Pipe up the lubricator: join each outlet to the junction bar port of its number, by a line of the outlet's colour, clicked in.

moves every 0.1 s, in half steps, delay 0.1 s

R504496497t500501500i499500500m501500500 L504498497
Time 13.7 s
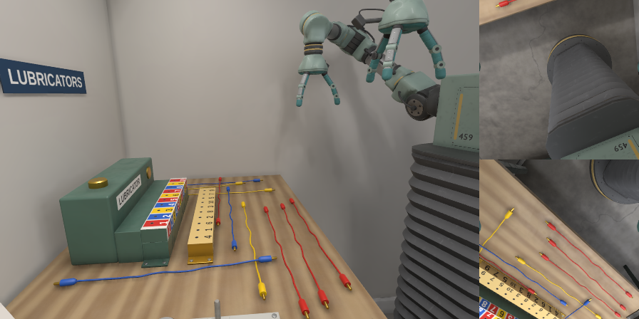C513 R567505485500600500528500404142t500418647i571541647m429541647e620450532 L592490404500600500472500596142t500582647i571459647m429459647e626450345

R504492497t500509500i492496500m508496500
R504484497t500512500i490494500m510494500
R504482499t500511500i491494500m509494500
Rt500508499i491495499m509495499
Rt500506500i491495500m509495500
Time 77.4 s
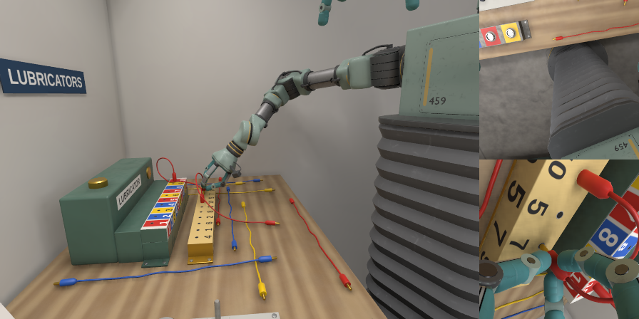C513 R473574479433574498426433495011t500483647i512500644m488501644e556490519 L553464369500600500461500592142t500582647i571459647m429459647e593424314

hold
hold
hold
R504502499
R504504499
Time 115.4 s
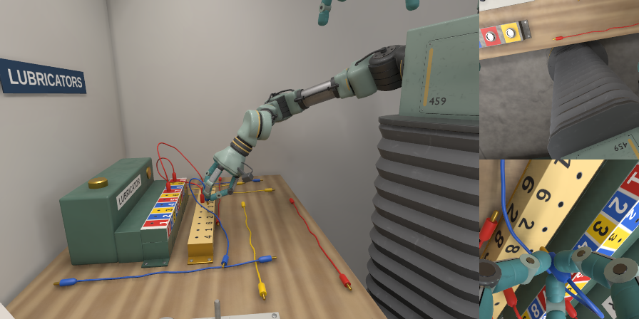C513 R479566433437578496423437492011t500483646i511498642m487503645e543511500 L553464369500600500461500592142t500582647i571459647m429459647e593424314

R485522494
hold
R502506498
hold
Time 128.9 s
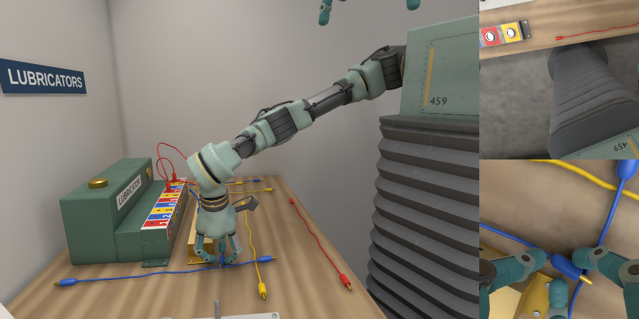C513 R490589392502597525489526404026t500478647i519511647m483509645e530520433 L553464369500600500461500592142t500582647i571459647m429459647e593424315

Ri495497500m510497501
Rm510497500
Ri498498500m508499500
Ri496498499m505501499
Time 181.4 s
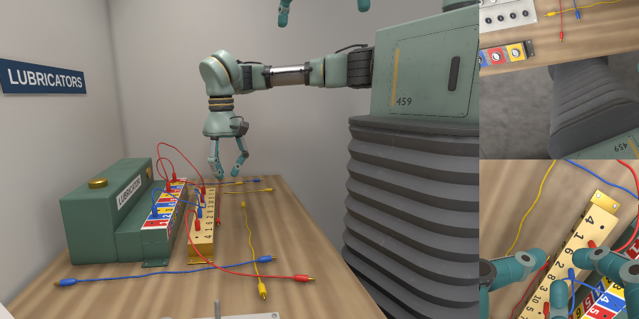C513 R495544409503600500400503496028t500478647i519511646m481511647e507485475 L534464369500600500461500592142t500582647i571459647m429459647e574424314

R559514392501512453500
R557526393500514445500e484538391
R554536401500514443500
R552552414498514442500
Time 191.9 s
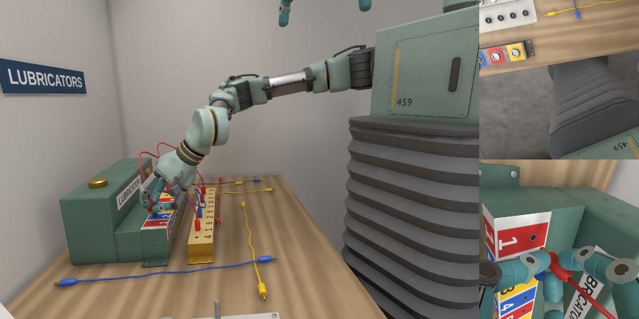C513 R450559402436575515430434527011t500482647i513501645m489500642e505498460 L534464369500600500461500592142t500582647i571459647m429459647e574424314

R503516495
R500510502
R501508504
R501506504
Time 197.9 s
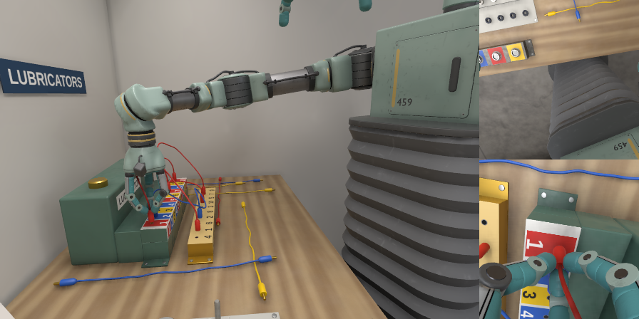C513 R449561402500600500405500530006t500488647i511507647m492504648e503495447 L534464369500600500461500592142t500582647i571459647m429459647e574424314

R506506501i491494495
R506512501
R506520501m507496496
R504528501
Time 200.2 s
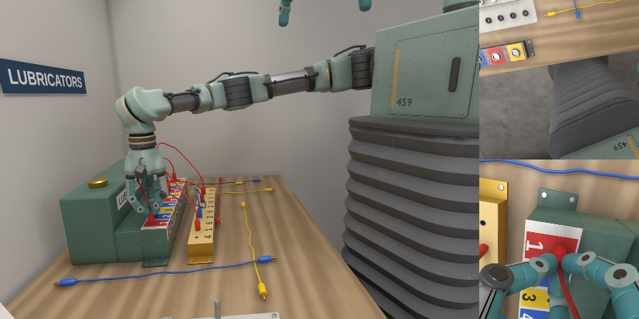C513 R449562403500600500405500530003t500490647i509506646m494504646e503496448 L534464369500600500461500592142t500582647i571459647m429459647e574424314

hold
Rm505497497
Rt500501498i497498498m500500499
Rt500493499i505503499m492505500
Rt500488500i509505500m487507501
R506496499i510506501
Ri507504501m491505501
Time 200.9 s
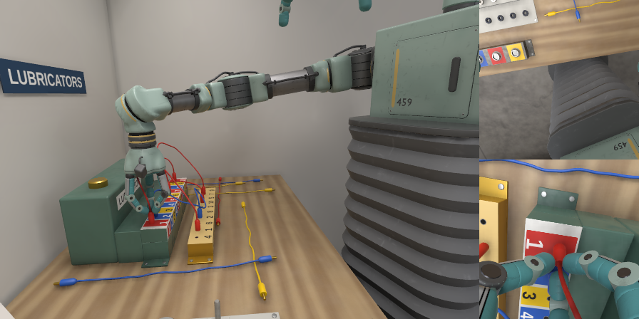C513 R449562403500600500405500530013t500484646i512507645m489506645e503496448 L534464369500600500461500592142t500582647i571459647m429459647e574424314

Rm493504501
Rm494504501
hold
Rm495503501
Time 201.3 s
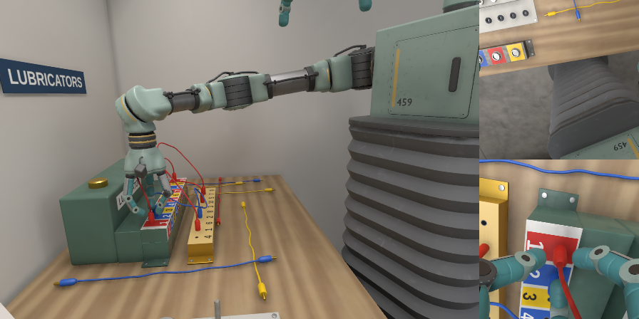C513 R449562403500600500405500530028t500478647i519511646m481511646e503496448 L534464369500600500461500592142t500582647i571459647m429459647e574424314

R504490501m496502501
R504472501
R504450501m497501501
R506422499499496494500
R516402496496492488500m501499500
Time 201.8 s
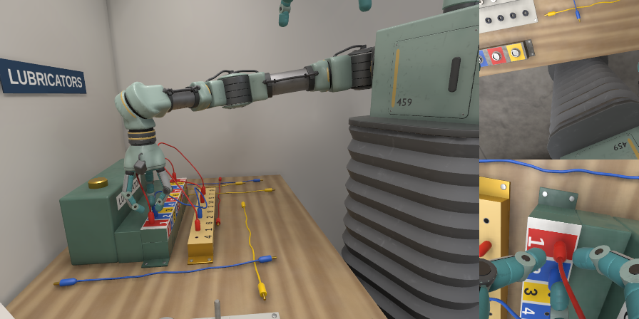C513 R449558403500600500405500530031t500478647i519511646m478513647e503493449 L534464369500600500461500592142t500582647i571459647m429459647e574424314

R537388489495488480500m503498500
R566390482494486475500e498438498
R598412476494484471500
R623442472495482466500
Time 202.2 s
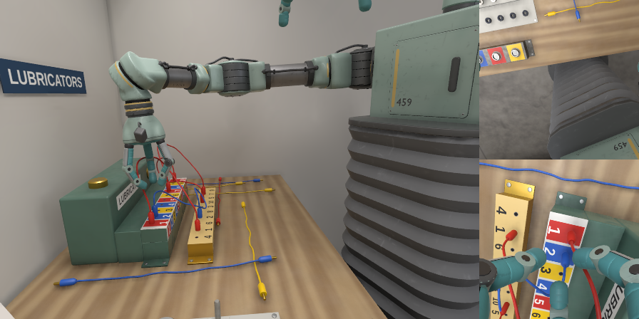C513 R454542401509600498404510525029t500478647i519511646m480512647e503485449 L534464369500600500461500592142t500582647i571459647m429459647e574424314

R637478468495480464500
R641504468497480462500
R639528468497480462500
R633550469498480460500
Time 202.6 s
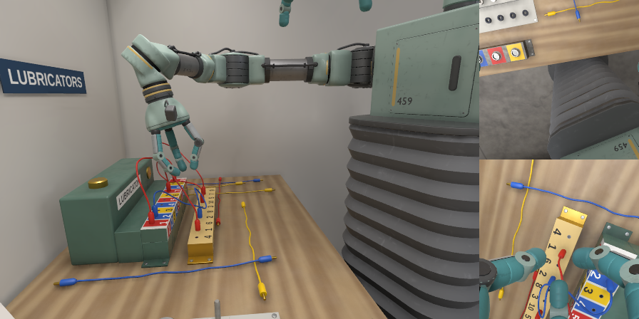C513 R475536396528596496405529513028t500478647i519511646m481511647e503481453 L534464369500600500461500592142t500582647i571459647m429459647e573424314

R620578475499480462500
R602598477499480464500
R579616485499482466500
R557622490500484470500
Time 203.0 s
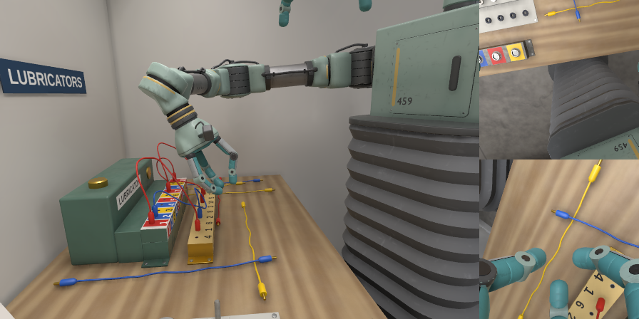C513 R497549390551586500414551501028t500478647i519511646m481511647e503493450 L534464369500600500461500592142t500582647i571459647m429459647e573424314

R536618497503488475500
R524604501501490482500
R516582500
R512560500499496494500
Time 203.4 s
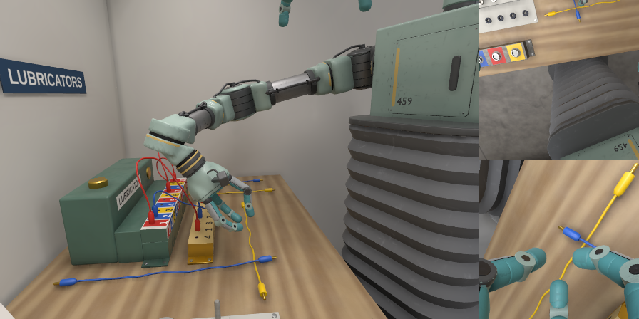C513 R503569390563577505423563495028t500478647i519511646m481511647e506507443 L534464369500600500461500592142t500582647i571459647m429459647e573424314

R508534501
hold
hold
hold
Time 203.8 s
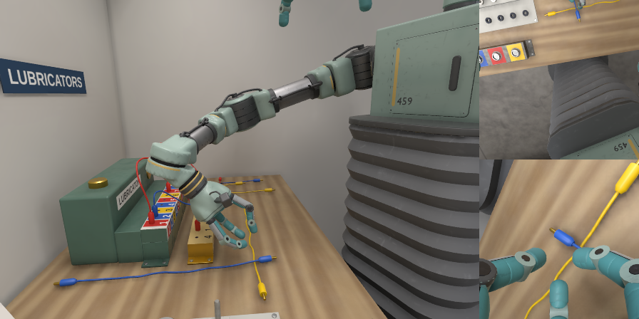C513 R504575390564576505424565494028t500478647i519511646m481511647e507510441 L534464369500600500461500592142t500582647i571459647m429459647e573424314

hold
hold
hold
R502498500
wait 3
R518508499500494500500t500501500m502499499
R532518499502488500500t500507497i493496497m509495496e511526490
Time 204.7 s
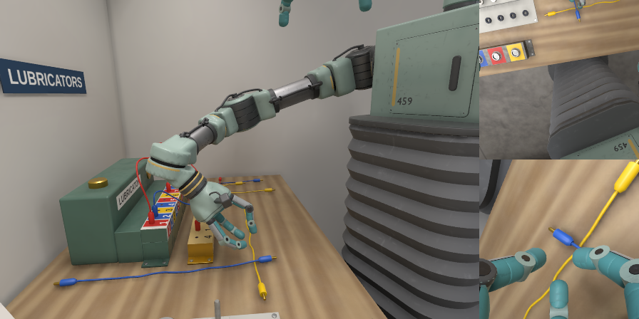C513 R504575390564576505424564494028t500478647i519511646m481511647e507510441 L534464369500600500461500592142t500582647i571459647m429459647e573424314

R551534501502480500500t500502500i498498500m502499500e512534488
R555544500500478500500t500507497i492495496m508495496
R549550501500480500500t500498501i501501501m498502501
R536548501
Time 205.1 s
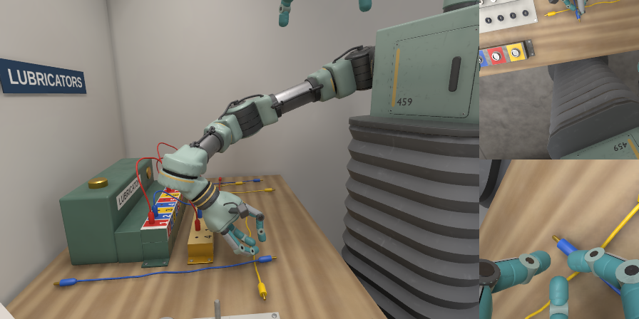C513 R512583390563576513425565485015t500484645i514508644m487507644e509516440 L534464369500600500461500592142t500582647i571459647m429459647e574424314

R522540501
R512530502m498501501
R506518501i501500501
R504506501
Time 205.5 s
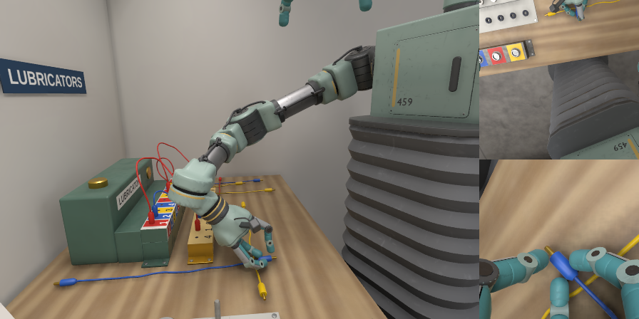C513 R515588390563576515426565483022t500481646i516510646m484510646e510519439 L534464369500600500461500592142t500582647i571459647m429459647e574424314

hold
hold
Rt500502500i485492494m515492494
Ri483491491m516492493
Ri485492492
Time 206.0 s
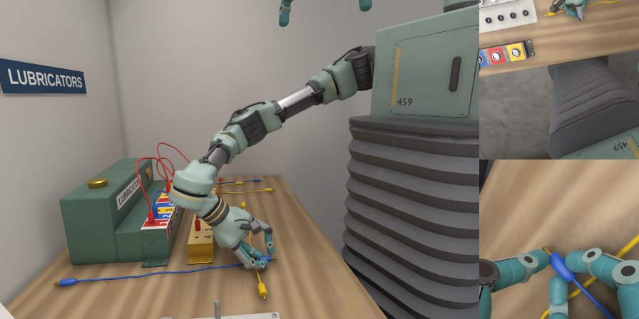C513 R515589390563576515426565483015t500481646i512505645m487506645e511520439 L534464369500600500461500592142t500582647i571459647m429459647e574424314

Ri488498494m512498495
Ri488500495
Rt500502500
Ri489501496
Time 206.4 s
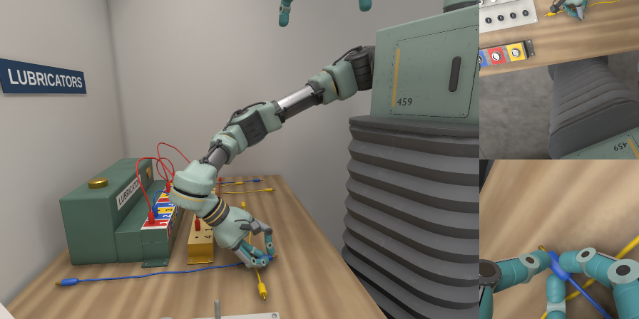C513 R515589390563576515426565483012t500482646i512502644m487504645e511520439 L534464369500600500461500592142t500582647i571459647m429459647e574424314

Rt500501500
hold
hold
Rt500499500i481493487m519492488
hold
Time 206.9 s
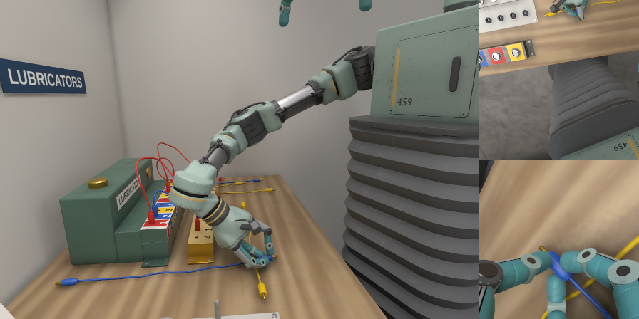C513 R515589390563576515426565483012t500483647i512503644m487504645e511520439 L534464369500600500461500592142t500582647i571459647m429459647e574424314

Ri481494488
Rt500501500i483497491m519495489
Rt500502499i483499491
Rt500503499
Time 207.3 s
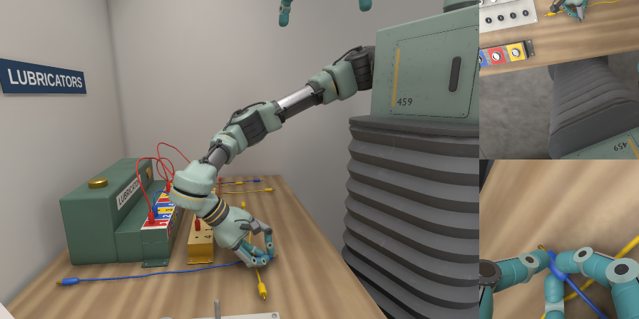C513 R515589390563576515426565483012t500482647i511499642m487502644e511520439 L534464369500600500461500592142t500582647i571459647m429459647e574424314

Rt500504499
hold
hold
hold
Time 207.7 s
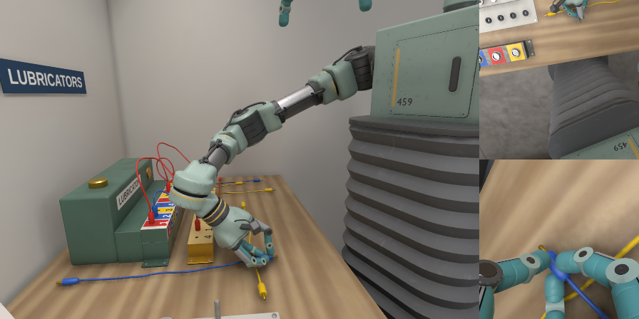C513 R515589390563576515426565483011t500483647i511500642m488502644e511520439 L534464369500600500461500592142t500582647i571459647m429459647e574424314

R502490500
R502480500
R502464500
R504454499
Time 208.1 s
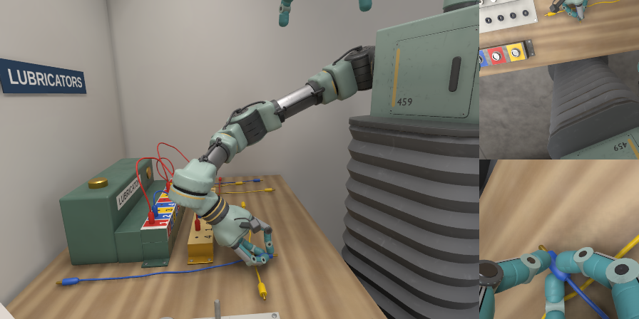C513 R515587390563576515426565483011t500483647i511500642m488502644e510519440 L534464369500600500461500592142t500582647i571459647m429459647e574424314

R504446499
R504446499
R502458502
hold
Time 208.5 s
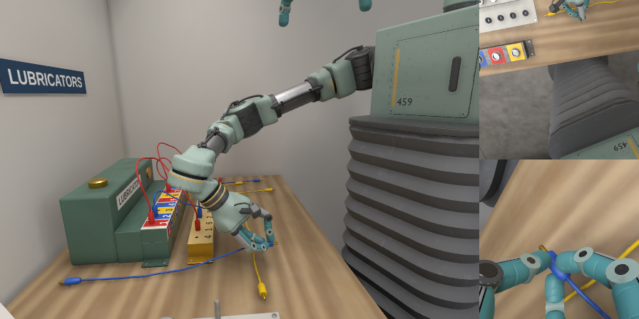C513 R515579390563576515425565483011t500483647i511500642m488502644e508515442 L534464369500600500461500592142t500582647i571459647m429459647e574424314

hold
hold
hold
R520488487
R540476472
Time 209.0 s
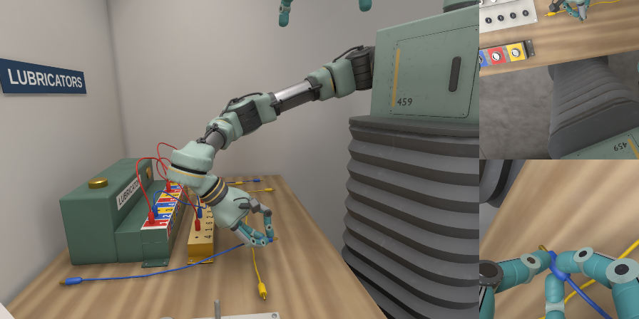C513 R515578390563576515426565483011t500483647i511500642m488502644e508513442 L534464369500600500461500592142t500582647i571459647m429459647e574424314

R568462454500498500500
R586452441
R603442429e501486453
R612436421500498500500e504482441
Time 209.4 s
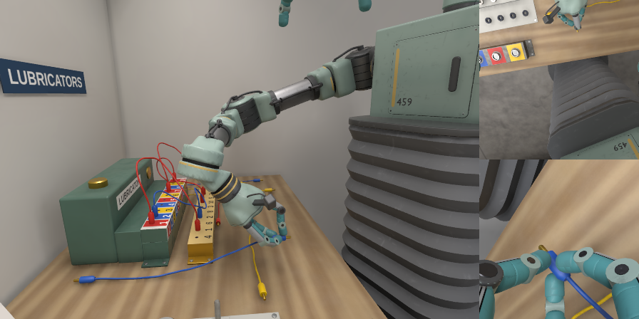C513 R523573384563576515426565483011t500483647i511500642m488502644e507511440 L534464369500600500461500592142t500582647i571459647m429459647e574424314

R618434418e508484428
R618434418502496498500e511476422
R618432418e516476413
R618432418e521474406
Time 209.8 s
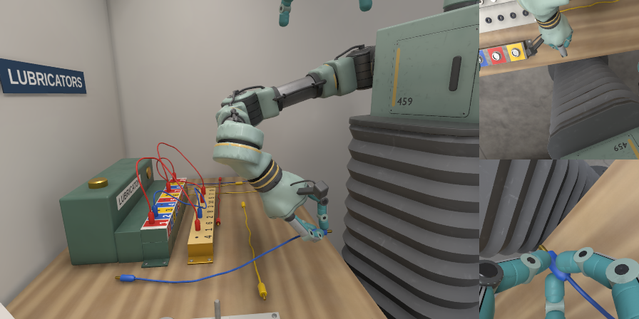C513 R542563370563576516426565482011t500483647i511500642m488502644e508508430 L534464369500600500461500592142t500582647i571459647m429459647e574424314

R620432418500498498500e526472403
R620432422500496498500e532470402
R618428434e533464408
R607426458498496500500e528462427
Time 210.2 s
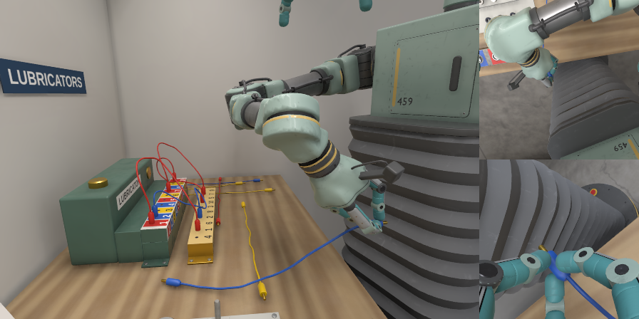C513 R561552355563576518427566481011t500483647i511500642m488502644e511502413 L534464369500600500461500592142t500582647i571459647m429459647e573424314

R559444514499496504500e499468490
R502468570497496507500e470480555
R448494615497498508500e449490608
R422508631495498509500e446494633
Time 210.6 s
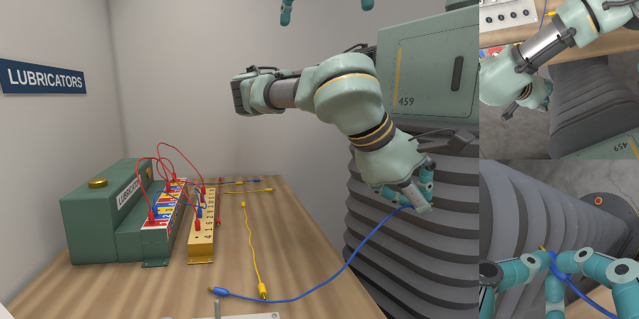C513 R572542356560577519426563478011t500483647i511500642m488502644e510496413 L535464368500600500461500592142t500582647i571459647m429459647e574424314

R412516634495496511500e455494638
R412518630496494513500e465492636
R415518627498494512500e475494637
R417518625498496512500e484494642
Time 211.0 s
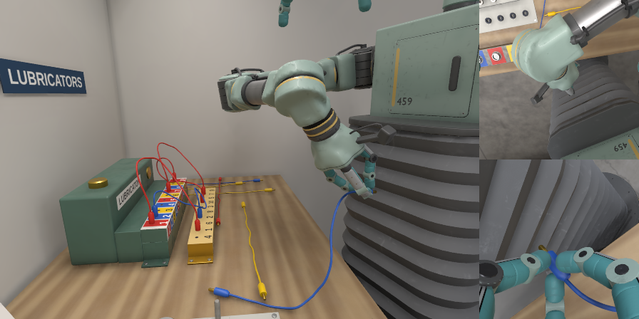C513 R560545376556581518423559476011t500483647i511500642m488502644e505496431 L534464369500600500461500592142t500582647i571459647m429459647e573424314

R417520627498496512500e494496642
R415520627498496512500e504496641
R413520628497494510500e514496637
R413518628497494510500e522492636
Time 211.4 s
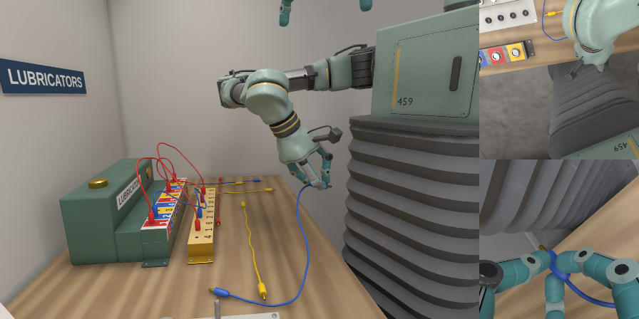C513 R545548397550585517419552473011t500483647i511500642m488502644e504495456 L534464369500600500461500592142t500582647i571459647m429459647e574424314

R413520624496496513500e531496629
R413522622496496515500e538500624
R407524614493496521500
R406526607488496532500
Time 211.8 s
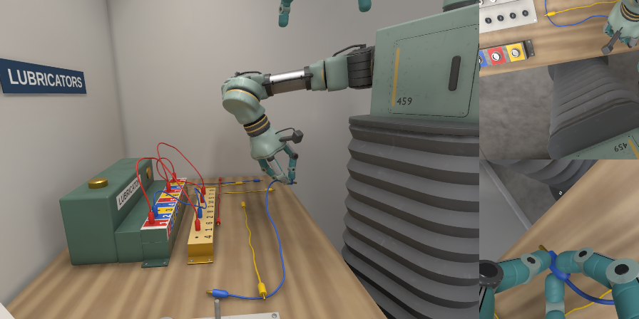C513 R531552419543589516417546470011t500483647i511500642m488502644e509494479 L534464369500600500461500592142t500582647i571459647m429459647e573424314

R412528588484496545500
R423528568479496553500
R430526547476498558500
R430526532474498560500
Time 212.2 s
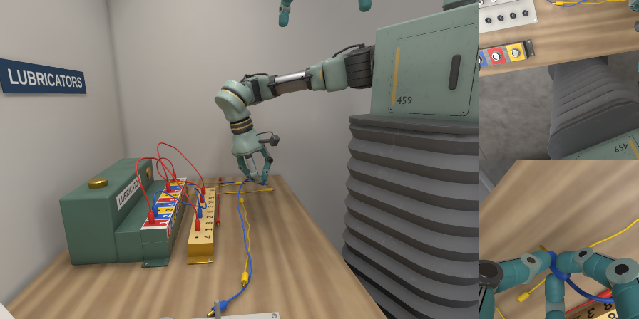C513 R515558436523597510410525465011t500483647i511500642m488502644e519495498 L534464369500600500461500592142t500582647i571459647m429459647e573424314

R428524522474498560500
R426520517476498560500
R423514513474498560500
R421510509474498560500
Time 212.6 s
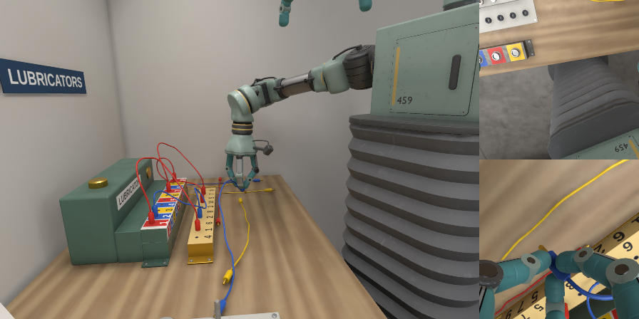C513 R502562441488599496408488463011t500483647i511500642m488502644e529498510 L534464369500600500461500592142t500582647i571459647m429459647e573424314

R424506505476498556500
R429504500477498554500
R435504497479498548500
R441508496482498541500
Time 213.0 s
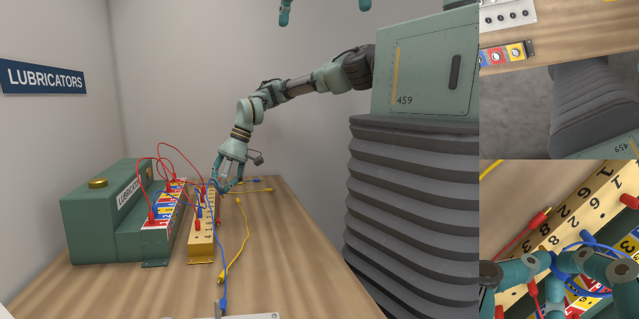C513 R487564442457589483418454466011t500483647i511500642m488502644e537499516 L534464369500600500461500592142t500582647i571459647m429459647e573424314

R451516497484498533500
R461522498488500528500
R473524498491500520500
R484520498494500515500
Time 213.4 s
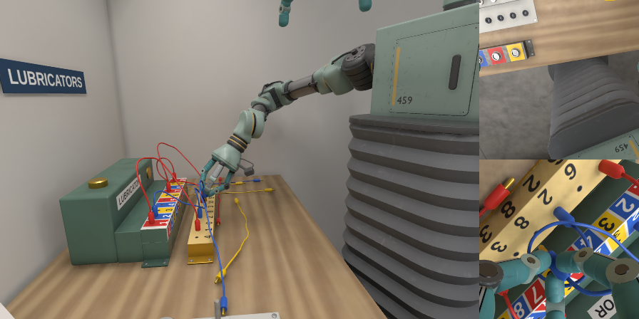C513 R477567442438574475432433471011t500483647i511500642m488502644e540503518 L534464369500600500461500592142t500582647i571459647m429459647e573424314

hold
hold
hold
hold
